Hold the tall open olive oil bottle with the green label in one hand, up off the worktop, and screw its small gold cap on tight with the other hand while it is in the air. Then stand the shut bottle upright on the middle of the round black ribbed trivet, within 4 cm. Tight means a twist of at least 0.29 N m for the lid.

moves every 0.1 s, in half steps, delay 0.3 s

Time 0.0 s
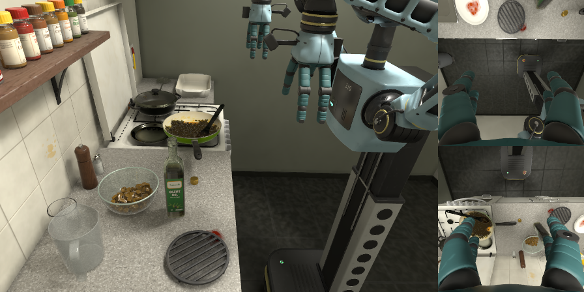C531 R530555488500600500502500400112t519434631i519566631m481566631r481434631e580519543 L541555384500600501498499600112t519566631i519434631m481434631r481566631e611526367

R503500502 L503498502
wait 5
R504498505
hold
hold
hold
hold
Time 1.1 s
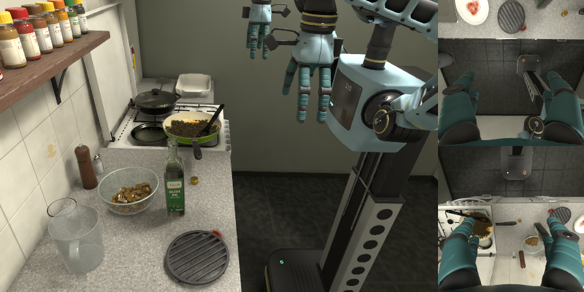C531 R530555488500600500502500400112t519434631i519566631m481566631r481434631e580519543 L541555384500600501498499600112t519566631i519434631m481434631r481566631e611526367

R503504502 L502504504
R503518502e500518500 L502518504e497518501
R503536502e500536500 L503534502e497536501
R502552504e499552502 L502552501e498552499
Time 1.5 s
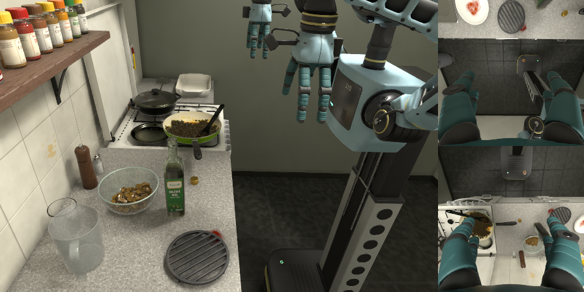C531 R530555489500600500502500400112t519434631i519566631m481566631r481434631e580519543 L541555384500600501498499600112t519566631i519434631m481434631r481566631e611526367

R502560504e498556503 L502560501e499556497
R503560502e498556503 L502560501e499554497
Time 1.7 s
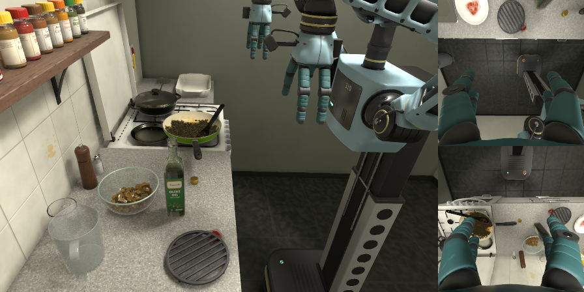C531 R530556489500600500502500400112t519434631i519566631m481566631r481434631e580521543 L541557385500600501498499600112t519566631i519434631m481434631r481566631e611529367

R503556502e499554502 L503556502e500554500
R503554502e498554499 L503552502e499552502
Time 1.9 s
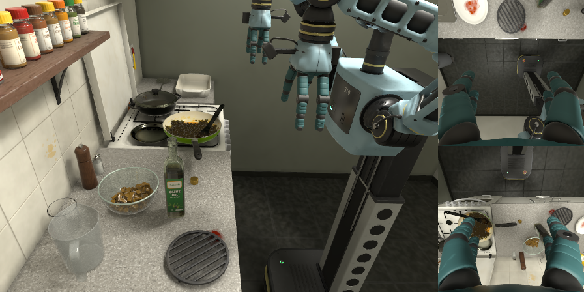C531 R530561489500600500502500400112t519434631i519566631m481566631r481434631e580526543 L541562384500600501498499600112t519566631i519434631m481434631r481566631e611533367

R503548502e499554497 L503548502e498552503
R503536502e499550494 L502536504e496546507
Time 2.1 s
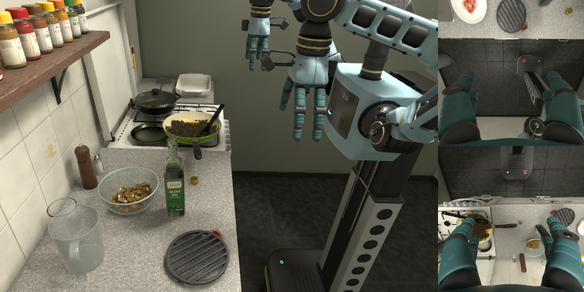C531 R530567489500600500502500400112t519434631i519566631m481566631r481434631e580530544 L541567384500600501498499600112t519566631i519434631m481434631r481566631e612538367

hold
hold
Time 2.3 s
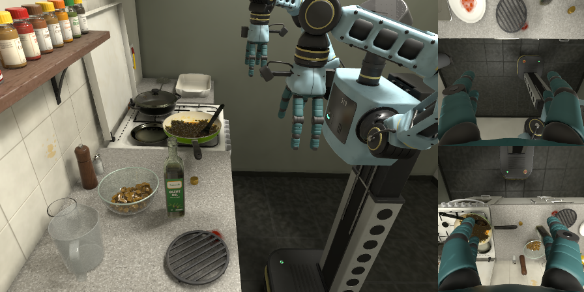C531 R530571489500600500502500400112t519434631i519566631m481566631r481434631e580535544 L541572384500600501498499600112t519566631i519434631m481434631r481566631e612543367

hold
hold
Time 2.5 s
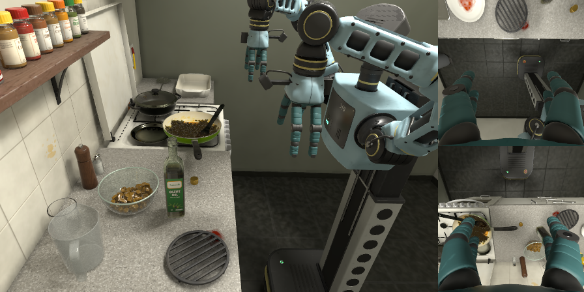C531 R530574489500600500502500400112t519434631i519566631m481566631r481434631e580539543 L541575384500600501498499600112t519566631i519434631m481434631r481566631e611546367

R500510500503492502500t500508500i500492500m500492500r500508500 L500508500500504507500t500495500i500505500m500505500r500495500
R496520495505480506500t500512500i500488500m500488500r500512500 L495516497502508516500
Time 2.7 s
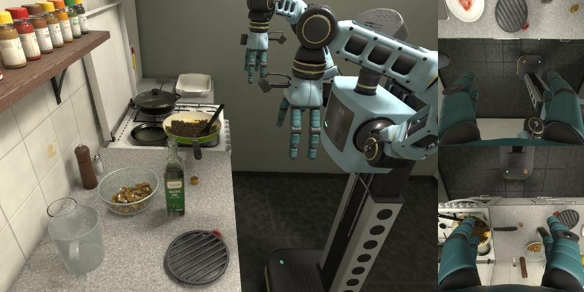C531 R530574489500600500501500400112t519434631i519566631m481566631r481434631e580539543 L541575385500600501498499600112t519566631i519434631m481434631r481566631e611546367

R491536489510462510500t500511500i500489500m500489500r500511500 L487532494504516529500t500495500i500505500m500505500r500495500
R486550481516446516500t500511499i500490499m500490499r500510499 L482546488507522543500t500496500i500504500m500504500r500495500
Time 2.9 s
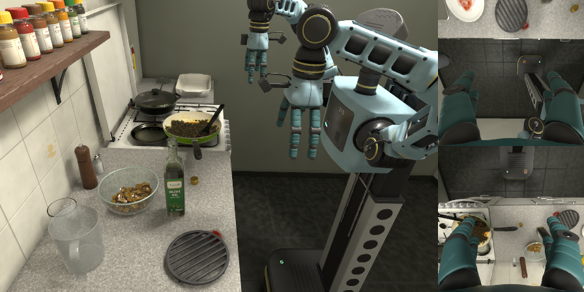C531 R530574489500600500502500400112t519434631i519565631m481565631r481435631e580539543 L541575385500600501498499600112t519566631i519434631m481434631r481566631e612546367

R482570473523426520500t500511500i500489500m500489500r500511500 L475564483508532559500t500492502i500512503m500512503r500488503
R478580468528414524500t500511500i500489500m500489500r500511500 L469576481512536568500t500498500i500502500m500502500r500498500
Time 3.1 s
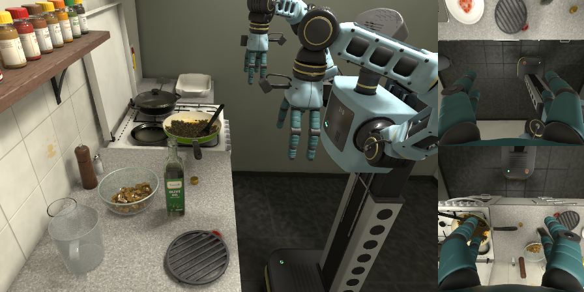C531 R529577488498600502508502400097t519444631i519557632m481557632r481443632e580539543 L540577384495600501501499600107t519561631i519438631m481438631r481562631e614549364

R480574469524418521500t500505500i500488500m500488500r500512500 L466570489511534563500t500492501i500512502m500512502r500488502e513684410
R482562476522432517500t500505500i500496500m500496500r500504500 L467558502508528552500t500503499i500496499m500496499r500504499e506654441
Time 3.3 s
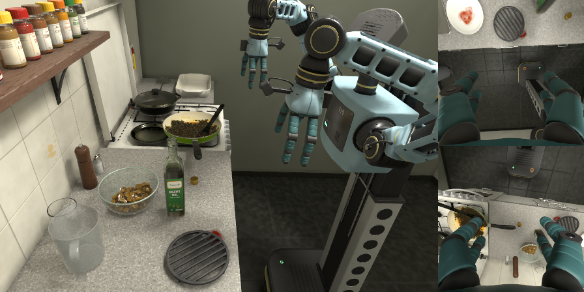C531 R527581487493600506524508403086t519450631i519552631m481552631r481448631e578540542 L538581383482598504508497600102t519559631i519441631m481441631r481559631e618557357

R485552483517444514500t500505500i500496500m500496500r500504500 L469548513505522542500t500503499i500496498m500496498e526582479
R486550488515448513500t500502500i500497500m500497500r500503500 L473544518504518537500i500494498m500494498r500506498
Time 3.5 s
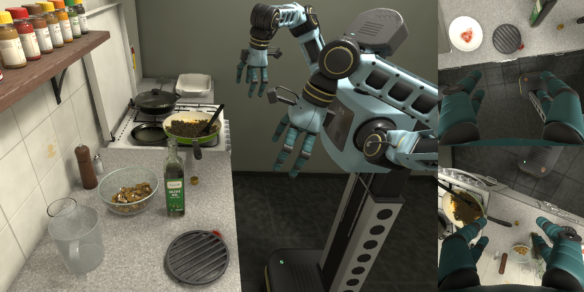C531 R525588484484598512547518414072t519457631i519545631m481545631r481455631e576541540 L535588381463592511519496598095t519556632i519445632m481445632r481555632e620573348

R484560484522436515500t500502500 L469554520507514539500
R481574475532422517500t500504500i500495500m500495500r500505500e483508472 L460566524511512544500r500501499
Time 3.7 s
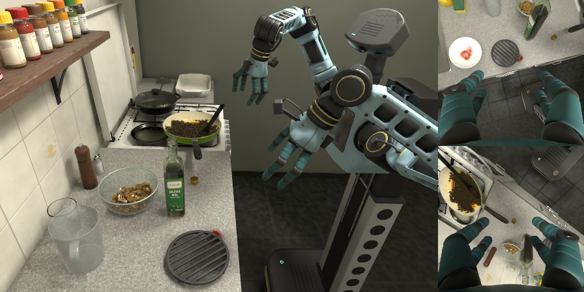C531 R523593481477596514562526426067t519459631i519541631m481541631r481459631e575541540 L532593380451586516527497596093t519555632i519446633m481446633r481553633e621583345

R475588466545412519500t500501500i500499500m500499500r500501500 L446578533514508543500
R473594462554410517500 L441580544515504539500
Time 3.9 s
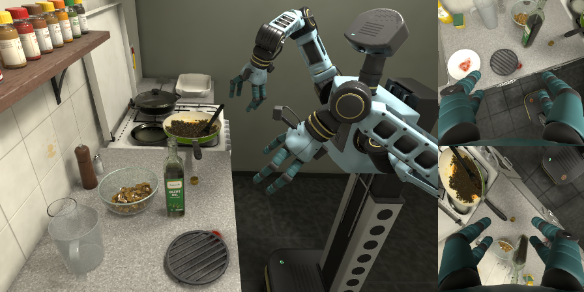C531 R522598480472595515572531437063t519461631i519540631m481540631r481460631e574542539 L529596383443580520533499594099t519558631i519443631m481443631r481557632e627583346

R471596464562412516500 L437576557512496532500
R472596466566414513500 L438572569511492527500
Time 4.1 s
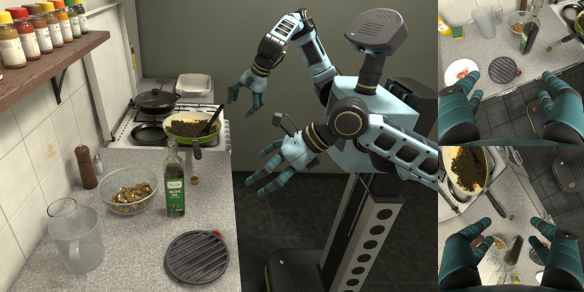C531 R520604478463592517582540459059t519463631i519538631m481538631r481462631e572543536 L524602385434571525536501593099t519558631i519442631m481442631r481558631e631583347

R473594469569416516500 L442564582509486523500
R473594469569418516500 L445558588508480517500
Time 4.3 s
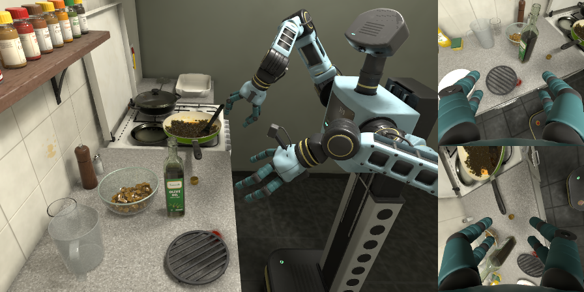C531 R517612475454586520587549489060t519462631i519538631m481538631r481462631e570545530 L519609389427563528537501593100t519558631i519442631m481442631r481558631e629584347

R471600471569424516500e475546413 L444548593505470513500
R470604473571430517500e455572428 L443540594503464509500
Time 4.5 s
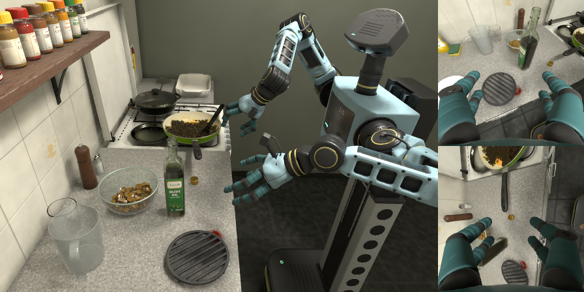C531 R514620472445580524584551521060t519462631i519538631m481538631r481462631e567547523 L513615395422557528534501594100t519558631i519442631m481442631r481558631e623586345

R467612478571438517500e440600435 L441536598503458507500e322642548
R464616482570446518500e437622443 L441536598502456504500e324628581
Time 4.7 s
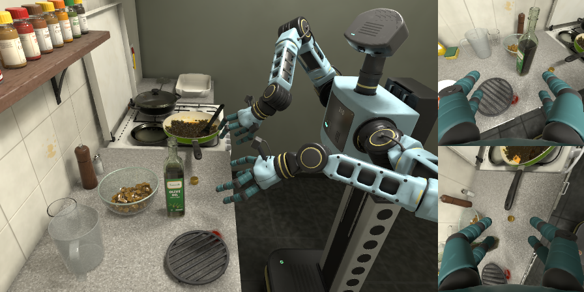C531 R511628469436572526573547550060t519462631i519538631m481538631r481462631e566550516 L508620402419553525530501596100t519558631i519442631m481442631r481558631e612595344

R460616487564456519500e443632449 L442536596502456501500e337604602
R458610494557464519500e451638462 L447536589500460500500e361582611
